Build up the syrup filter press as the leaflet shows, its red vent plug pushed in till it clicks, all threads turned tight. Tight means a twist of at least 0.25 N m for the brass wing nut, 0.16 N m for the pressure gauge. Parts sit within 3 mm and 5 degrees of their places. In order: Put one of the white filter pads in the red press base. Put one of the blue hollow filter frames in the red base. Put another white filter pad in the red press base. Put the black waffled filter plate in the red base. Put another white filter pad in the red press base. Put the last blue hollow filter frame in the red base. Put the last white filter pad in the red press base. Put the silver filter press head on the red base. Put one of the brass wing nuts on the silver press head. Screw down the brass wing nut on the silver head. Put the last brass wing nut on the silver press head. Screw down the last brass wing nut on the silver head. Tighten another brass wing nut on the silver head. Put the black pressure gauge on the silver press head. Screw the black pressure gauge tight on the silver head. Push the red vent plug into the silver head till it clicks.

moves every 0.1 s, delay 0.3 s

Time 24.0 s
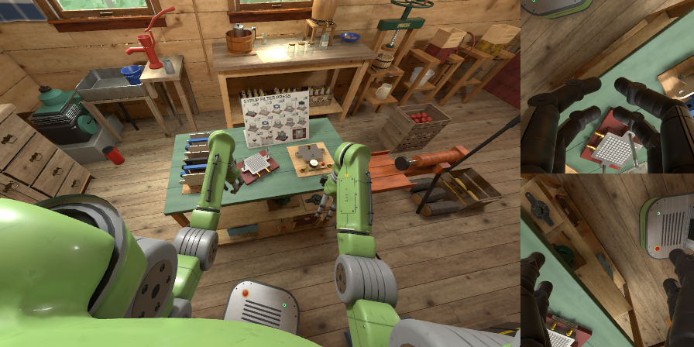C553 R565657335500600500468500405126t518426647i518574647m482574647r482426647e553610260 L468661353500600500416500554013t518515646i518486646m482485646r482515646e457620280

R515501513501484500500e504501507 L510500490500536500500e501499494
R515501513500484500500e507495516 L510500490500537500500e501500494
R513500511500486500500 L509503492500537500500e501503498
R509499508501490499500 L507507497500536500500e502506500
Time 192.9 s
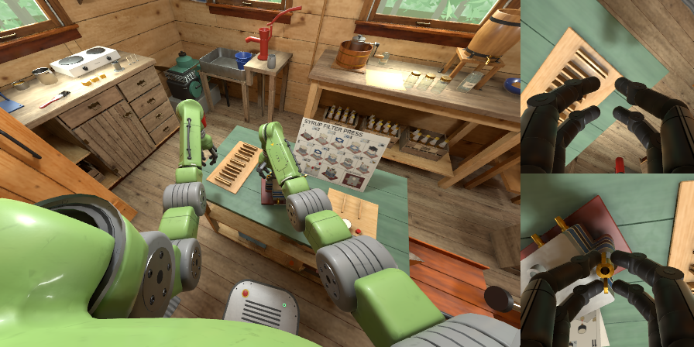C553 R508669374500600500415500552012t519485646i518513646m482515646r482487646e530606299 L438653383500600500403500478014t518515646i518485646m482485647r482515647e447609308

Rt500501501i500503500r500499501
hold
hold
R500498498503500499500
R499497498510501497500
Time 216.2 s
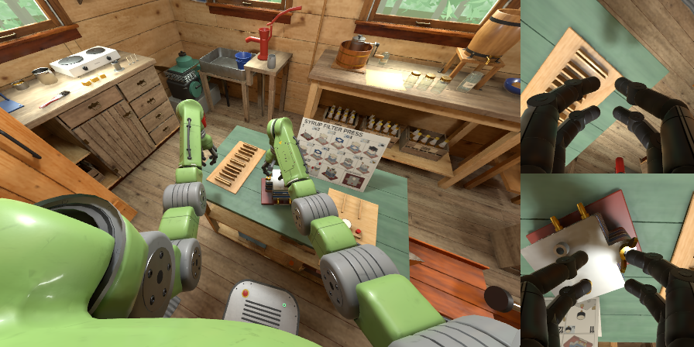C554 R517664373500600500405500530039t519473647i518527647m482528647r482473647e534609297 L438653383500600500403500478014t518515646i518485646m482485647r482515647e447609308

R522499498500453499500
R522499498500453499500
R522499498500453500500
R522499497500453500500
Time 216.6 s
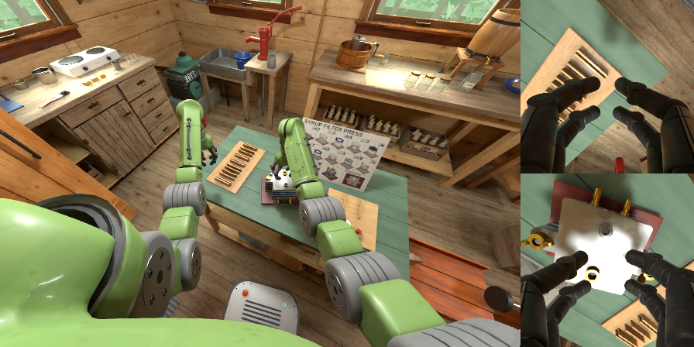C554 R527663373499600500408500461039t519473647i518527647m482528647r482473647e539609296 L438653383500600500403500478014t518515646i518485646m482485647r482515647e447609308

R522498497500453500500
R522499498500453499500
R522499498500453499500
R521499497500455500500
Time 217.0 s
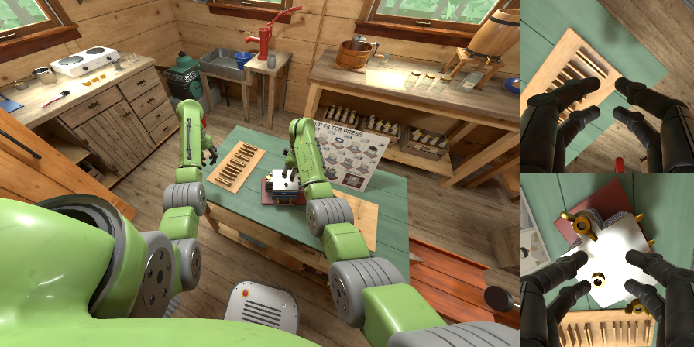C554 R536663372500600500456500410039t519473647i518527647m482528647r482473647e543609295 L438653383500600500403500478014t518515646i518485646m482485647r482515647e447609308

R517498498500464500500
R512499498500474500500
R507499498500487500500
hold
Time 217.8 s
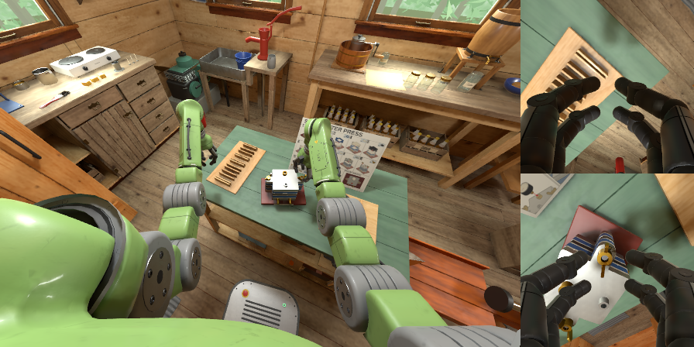C554 R549663372500600500547500412039t519473647i518527647m482528647r482473647e549607294 L438653383500600500403500478014t518515646i518485646m482485647r482515647e447609308

R500500499
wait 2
R501500498i500499500m500499500
R501502499501505500500t500505500i500495500m500495500r500505500
R502504500501510500500
R502506500500511500500t500505500i500495500m500495500r500505500
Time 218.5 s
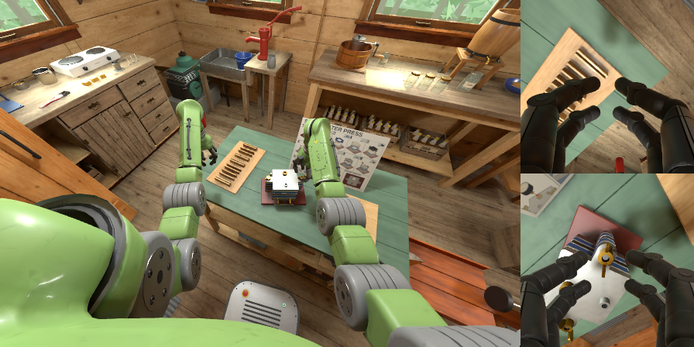C554 R548663372500600500547500412039t519473647i518527647m482528647r482473647e549606295 L438653383500600500403500478014t518515646i518485646m482485647r482515647e447609308

R501508500500509500500t500505500i500495500m500495500r500505500
R501510499500505500500t500501500i500499500m500499500r500501500
R501510499t500508498i500489497m500488497r500511497
R501508498t500502500i500498500m500497500r500502500
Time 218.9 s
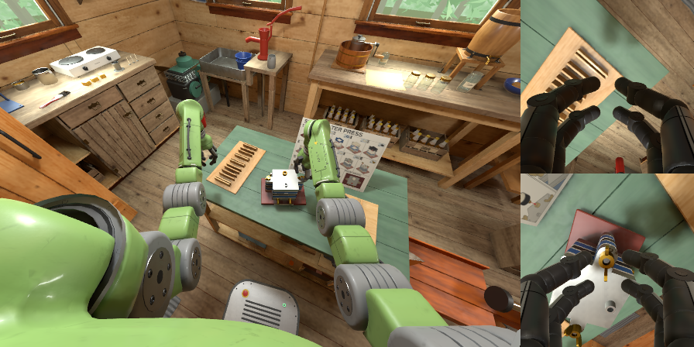C553 R549665373500600500536500407029t519477647i518523647m482523647r482477647e549607295 L438653383500600500403500478014t518515646i518485646m482485647r482515647e447609308

R500505498t500507498i500490497m500490497r500510497
R500502498t500498501i500502501m500503501r500498501
hold
hold
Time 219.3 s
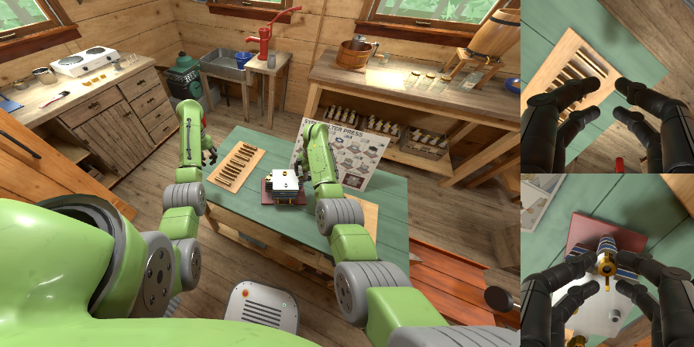C554 R549670373500600500532500405016t519484646i518516645m482515645r482484645e549609295 L438653383500600500403500478014t518515646i518485646m482485647r482515647e447609308

R501499499
Rt500502500i500498500m500498500r500501500
Rt500505500i500496500m500496500r500504500
hold
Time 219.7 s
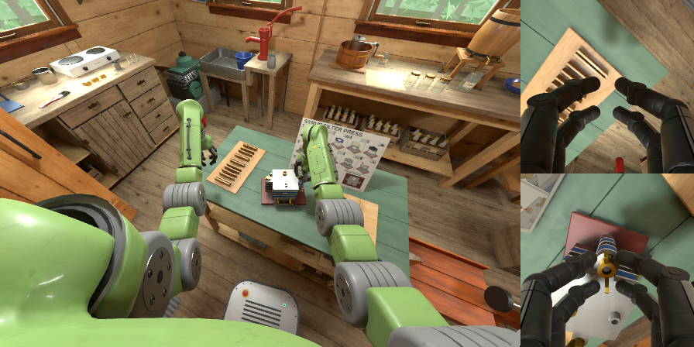C554 R549670373500600500532500405019t519482647i518517646m482518646r482483646e549609295 L438653383500600500403500478014t518515646i518485646m482485647r482515647e447609308

Rt500505500i500496500m500496500r500504500
Rt500505500i500496500m500496500r500504500
Rt500505500i500496500m500496500r500504500
Rt500505500i500496500m500496500r500504500
Rt500505500i500496500m500496500r500504500
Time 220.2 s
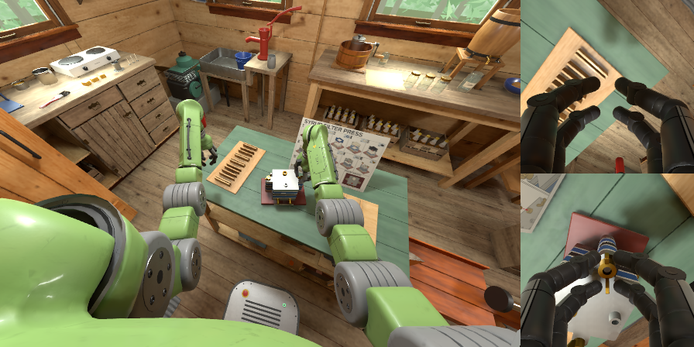C554 R549671373500600500532500405010t519487646i518513646m482514646r482486646e549609295 L438653383500600500403500478014t518515646i518485646m482485647r482515647e447609308

Rt500499500i500496500m500496500r500504500
Ri500501500m500498500r500504500
Rt500507497i500492497m500492497r500507497
Rt500519491i500477488m500478488r500522488
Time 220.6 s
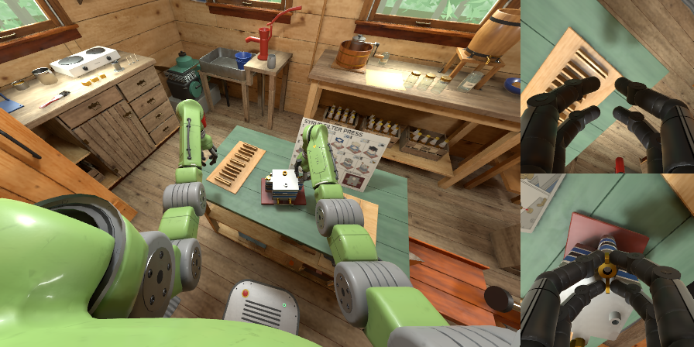C554 R549670373500600500532500405002t519492647i518510647m482510647r482491646e549609295 L438653383500600500403500478014t518515646i518485646m482485647r482515647e447609308

Rt500527485i500465477m500466477r500534477
Rt500527483i500464474m500464474r500536474
Ri500464475r500535475
Rm500465475r500534476
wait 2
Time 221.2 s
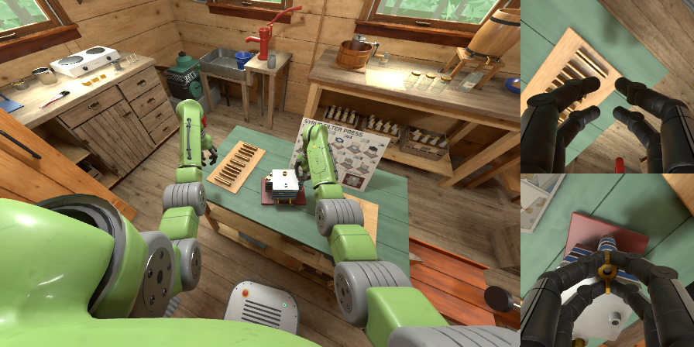C554 R549671373500600500532500405000t519494646i518507646m482507646r482493645e549609295 L438653383500600500403500478014t518515646i518485646m482485647r482515647e447609308

R501498498500509501500
R501498498500519501500
R501498498500526500500
R501498498500530500500
R501498498500532500500
R501498497500533500500
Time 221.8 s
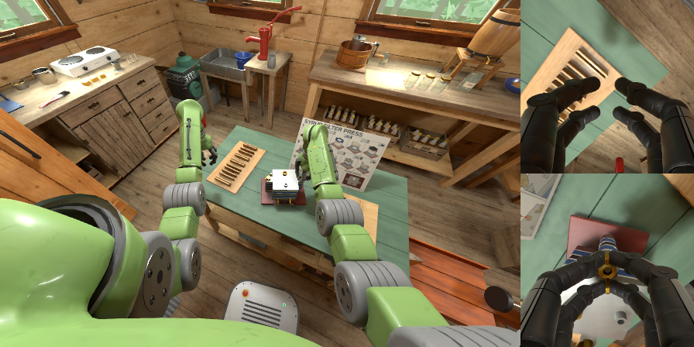C554 R549671373500600500519500402000t519494646i518507646m482507646r482493645e549609295 L438653383500600500403500478014t518515646i518485646m482485647r482515647e447609308

R501498497501533500500
R501498497501532501500
R501498497500532501500
R501498498500533501500
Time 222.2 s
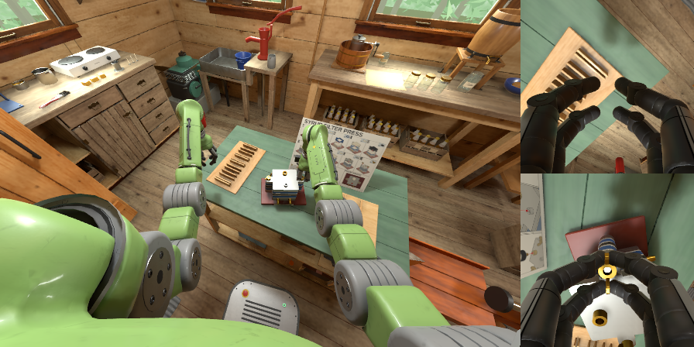C554 R549671373500600500473500404000t519493646i518507646m482507646r482493645e549610295 L438653383500600500403500478014t518515646i518485646m482485647r482515647e447609308

R500498498500533500500
R500498497500533500500
R500498497500533501500
R501498497500533501500
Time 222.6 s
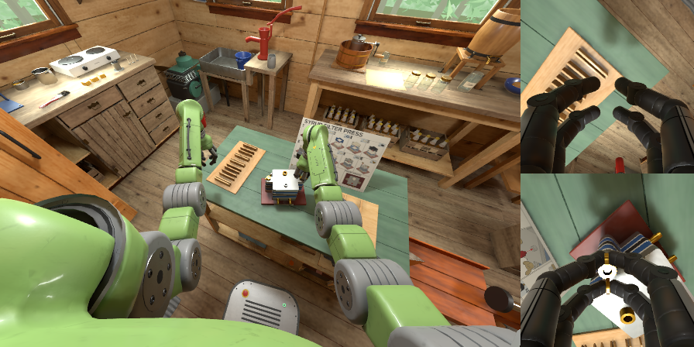C554 R549671373500600500431500427000t519493646i518507646m482507646r482494645e549612294 L438653383500600500403500478014t518515646i518485646m482485647r482515647e447609308

R501498497500533500500t500528483m500465476r500533478
R500498497500532500500
R500498497501527500500
R500498497501522501500t500528482i500466476r500532478
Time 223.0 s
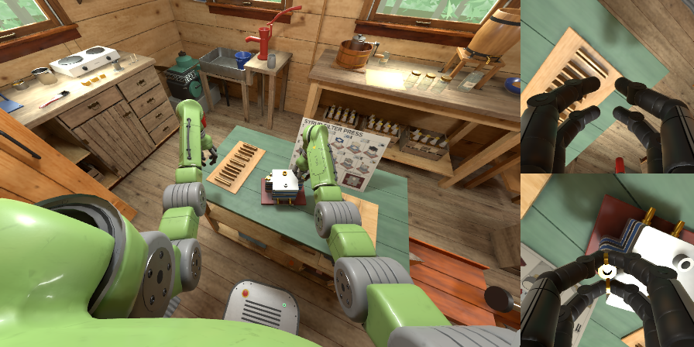C554 R549671373500600500405500468000t519493646i518506645m482508646r482494645e549612295 L438653383500600500403500478014t518515646i518485646m482485647r482515647e447609307

R500498497500520501500
R500498498500519500500
R500498498500519500500i500467477r500530479
R500498498501520500500
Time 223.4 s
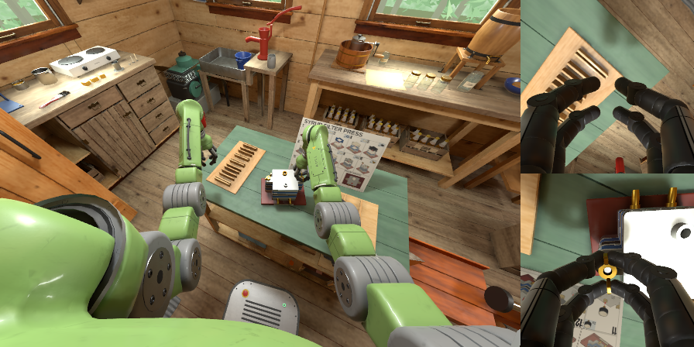C554 R549671373500600500400500508000t518492646i518506645m482509646r482495645e549613295 L438653383500600500403500478014t518515646i518485646m482485647r482515647e447609308

R500498498501520500500
R500498498500519500500m500462474r500530480
R500498498500519501500
R500498498501519501500i500468478m500462475r500528481
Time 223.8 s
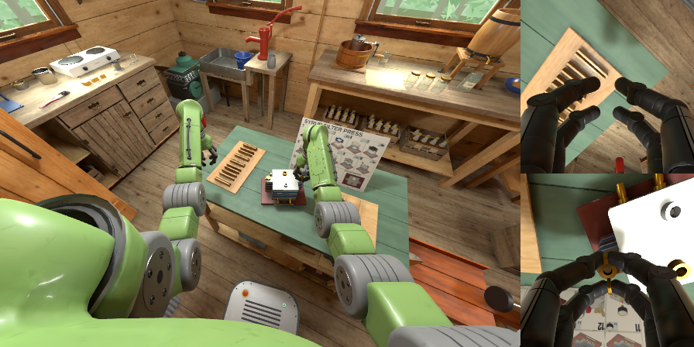C554 R549671373500600500406500535000t518492646i518506645m482509646r482495645e549613295 L438653383500600500403500478014t518515646i518485646m482485647r482515647e447609308

R500498498501515500500t501531481i500471479m500461474r500527482
R500498498500511500500i500473481r500524484
R500499498500500500500
Rm499457473r499521486
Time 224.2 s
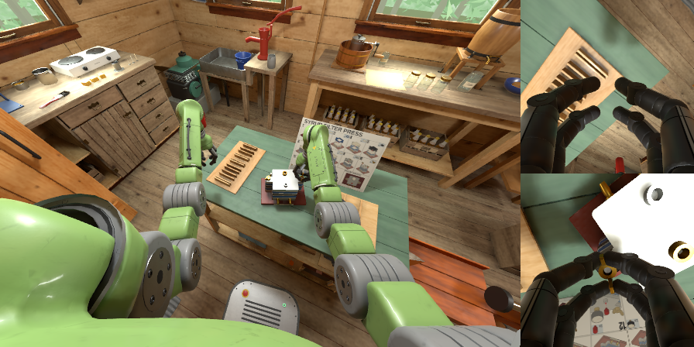C554 R549671373499600500419499558000t517489647i518503645m482512647r482498644e549614295 L438653383500600500403500478014t518515646i518485646m482485647r482515647e447609308

hold
Rt503533480i499473481m499458473r499523485
hold
Rt502530483i499476484m499461476r499520487
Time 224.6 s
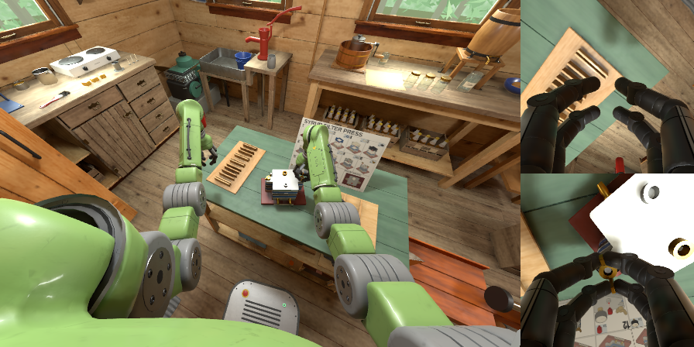C554 R549671373500600500420500559000t516489647i518503645m482513647r482499644e549614295 L438653383500600500403500478014t518515646i518485646m482485647r482515647e447609308

Rt501515494i500488494m500481492r500510495
Rt499500500i500500501m500499500r500499500
Rt500499500i500501500m500501500
Rt500499500i500501500m500501500r500499500
Rt501499499i500502499m500501499r500499499
Rt500497499i500504499m500503499r500497499
Rt501492498i500513500m500509499r500484500
Rt502485499i500519502m500514500r500478502
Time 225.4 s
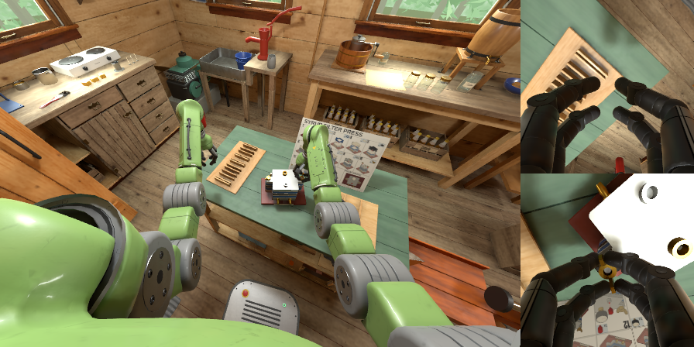C553 R549670373500600500420500561003t516486648i518505645m482515648r482496645e549614295 L438653383500600500403500478014t518515646i518485646m482485647r482515647e447609308

Rt502484500i500522502m500516500r500476502
Rt501485500i500521501m500516500r500480501
Rt500492500m500509500r500487501
Rm500504500
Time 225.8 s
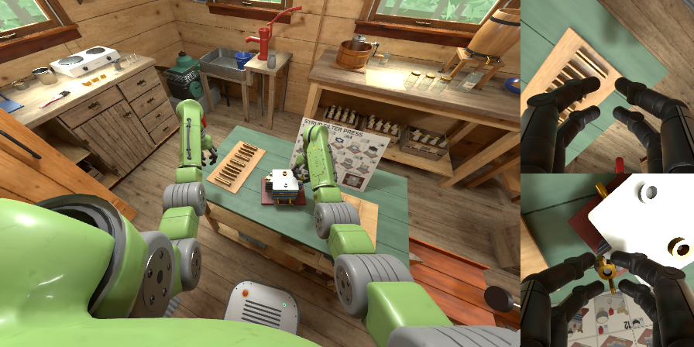C554 R549671373500600500421500561021t517478646i518515645m482523647r482484645e549614295 L438653383500600500403500478014t518515646i518485646m482485647r482515647e447609308

hold
hold
R501497499
R501495499
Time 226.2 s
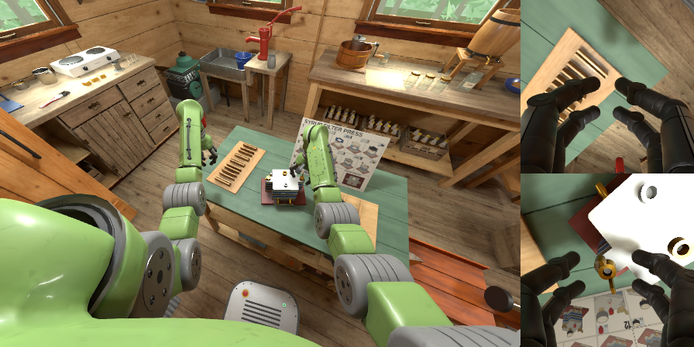C554 R549671373500600500421500561055t518464647i518535647m482536647r482465647e549614295 L438653383500600500403500478014t518515646i518485646m482485647r482515647e447609308

R501488498500499500500
R502480497500498500500
R509477489500491500500
R519480478500482500500
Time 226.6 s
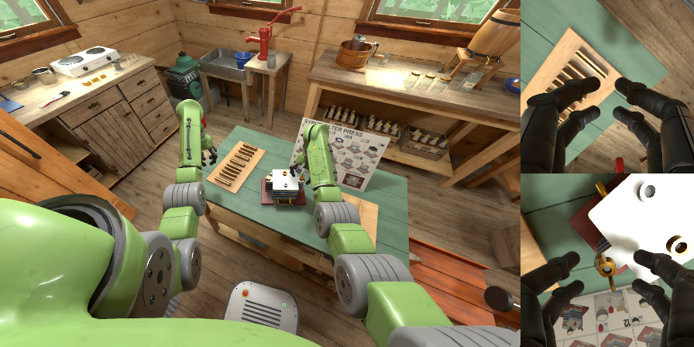C554 R549669373500600500421500561056t518464647i518536646m482536647r482464647e549614295 L438653383500600500403500478014t518515646i518485646m482485647r482515647e447609308

R529488469500477500500
R536495462499474500500
R538499458499473500500
R538500458499472500500
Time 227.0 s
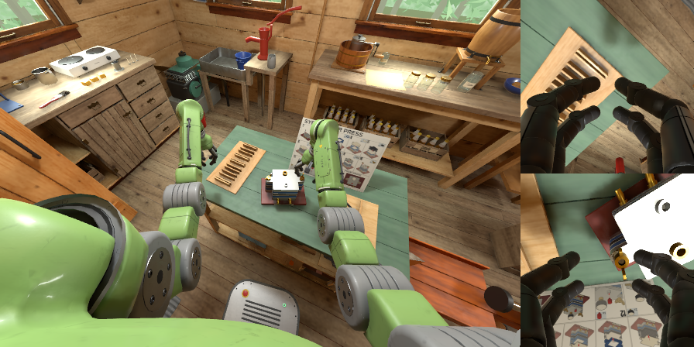C554 R554660367500600501411499545056t518464647i518536646m482536647r482464647e551615292 L438653383500600500403500478014t518515646i518485646m482485647r482515647e447609308

R539501459499472499500
R538501459499473499500
R537502459499473499500
R537503459499472499500
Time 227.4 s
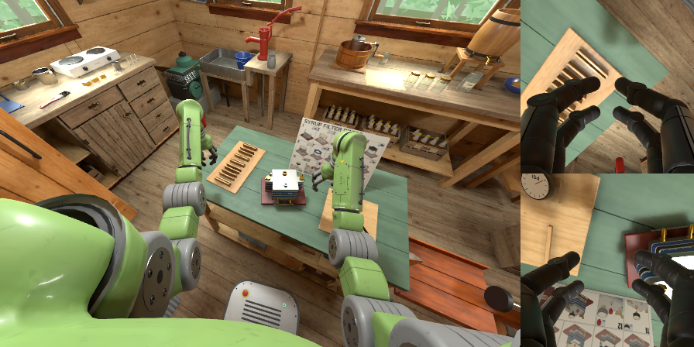C553 R570660350499600502400499506056t518464647i518536646m482536647r482464647e556620278 L438653383500600500403500478014t518515646i518485646m482485647r482515647e447609308

R533514464498472500500
R527528471498472500500
R522540477499472499500
R519545480500473499500
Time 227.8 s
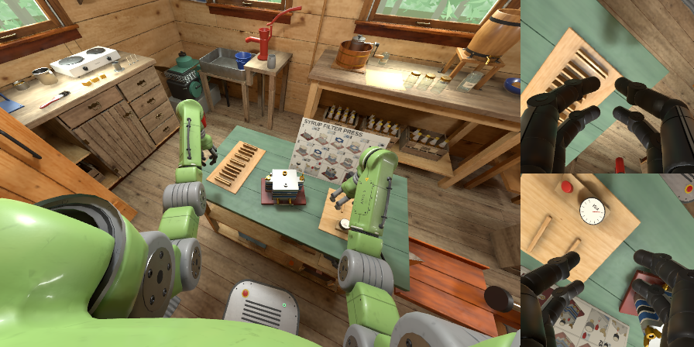C553 R586661333500600502406500465056t518464647i518536646m482536647r482464647e560622264 L438653383500600500403500478014t518515646i518485646m482485647r482515647e447609309

R514541483500477499500
R510531487500483499500
R506518492501490500500
hold
